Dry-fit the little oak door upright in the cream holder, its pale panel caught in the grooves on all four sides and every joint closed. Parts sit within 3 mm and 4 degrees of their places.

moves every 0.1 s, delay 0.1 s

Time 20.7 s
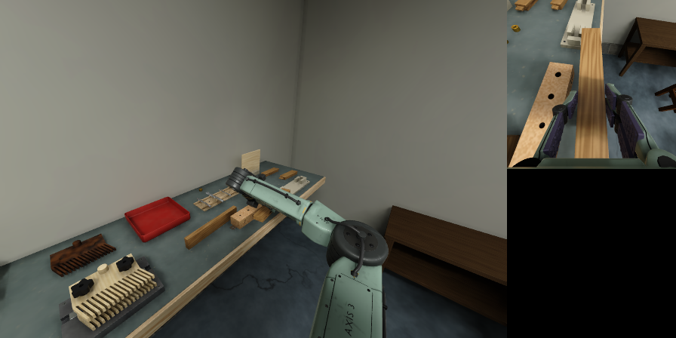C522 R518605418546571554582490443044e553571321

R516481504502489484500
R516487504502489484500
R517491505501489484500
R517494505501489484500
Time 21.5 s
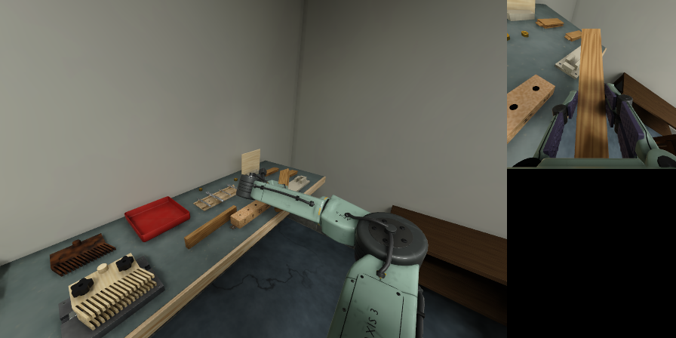C522 R531594421552546572583453469044e561561312

R515502505501489484500
R514503504501489484500
R515503504501489484500
R514503504502488484500e516510487
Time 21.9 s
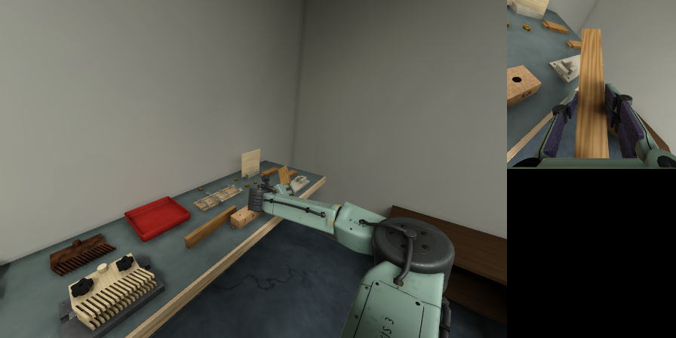C522 R537595423549532581574435481044e565560307

R514503504502488484500e517513487
R513504504502489485500
R511503504502489484500
R510503503502489484500
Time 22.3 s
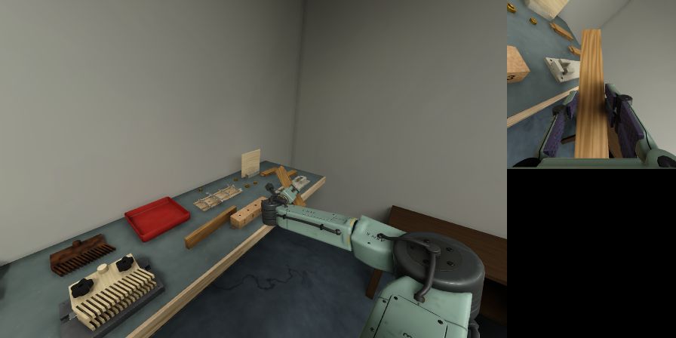C522 R543597425541520589559420491044e571563301

R511504503501489484500
R510504504501489485500
R508503504502489485500
R507505504502489484500
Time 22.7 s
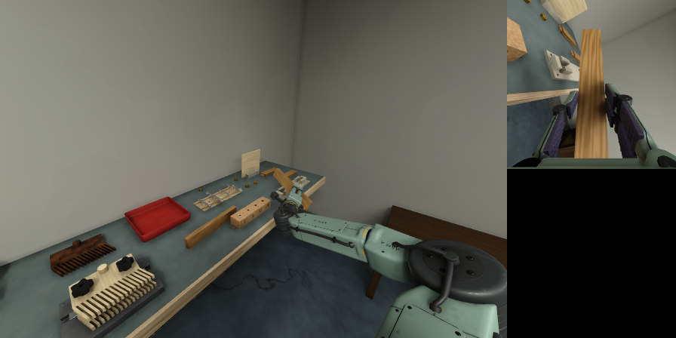C522 R547598427530510595541409497044e575563297

R507506505502489484500
R506507506502489484500
R504511507502489485500
R502516508502489485500
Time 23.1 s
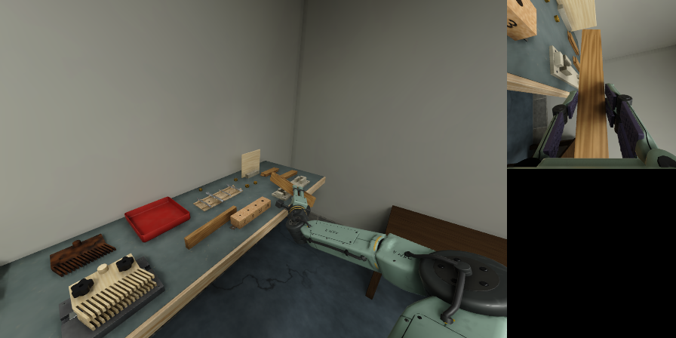C522 R550601429515503599519402500044e578565293

R498526510501492488500
R496531510501495492500
R496526506
R499516502
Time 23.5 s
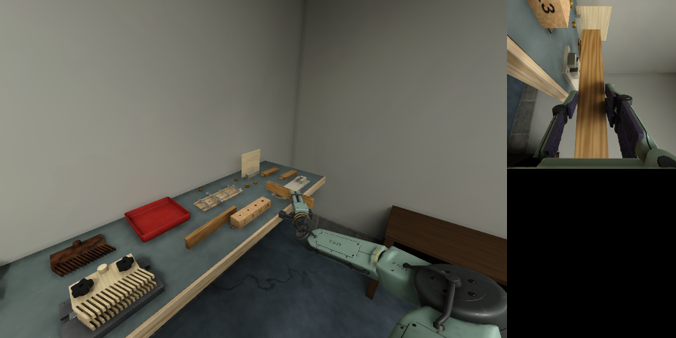C522 R549611433503499600501400499044e579575295

R500506500500500500500
hold
R500500500
hold
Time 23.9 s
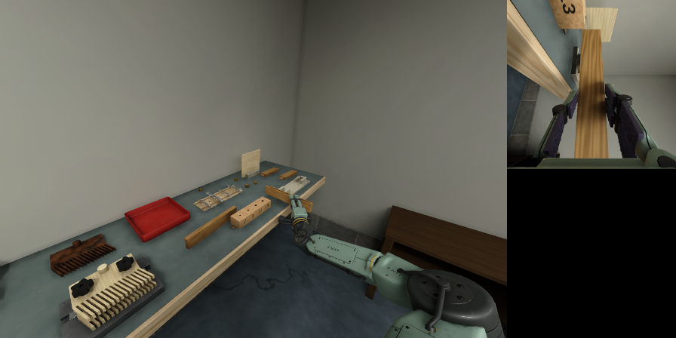C522 R549615433503500600501400499044e579578296

R499500500
R499506501501498500500
R499512501501497500500
R500514501
R499512501500499500500
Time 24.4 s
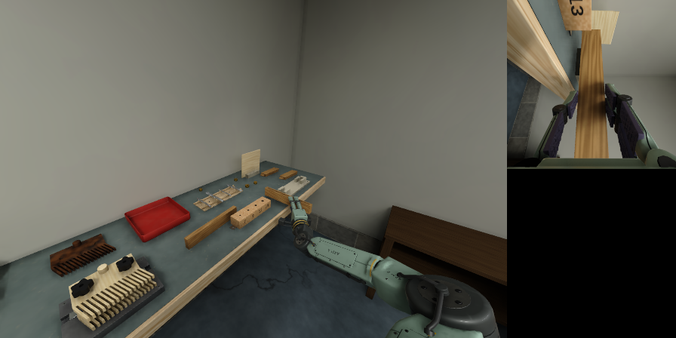C522 R549619434500499600501400499044e579581296

R499510500
R500508500500499500525
R500505500
hold
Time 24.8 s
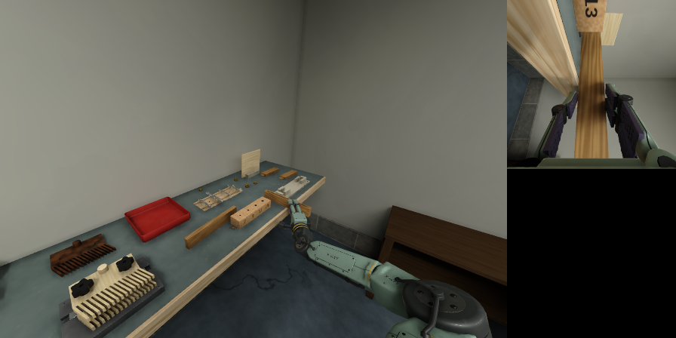C522 R549622434499499600500400499049e579585296

hold
hold
hold
hold
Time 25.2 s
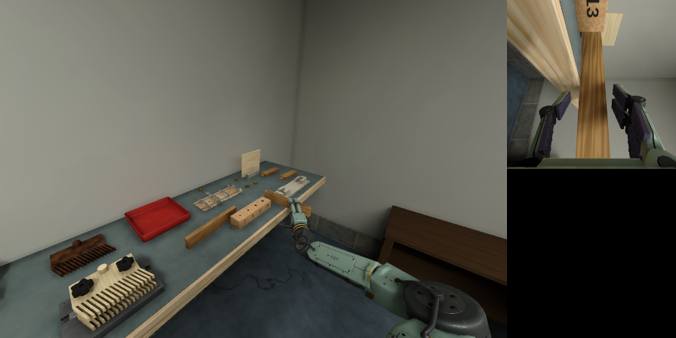C522 R549623434499499600500400499070e579585296

hold
R495500490
R490500480
R486500474
R487499475500501500470
R488494477e507494487
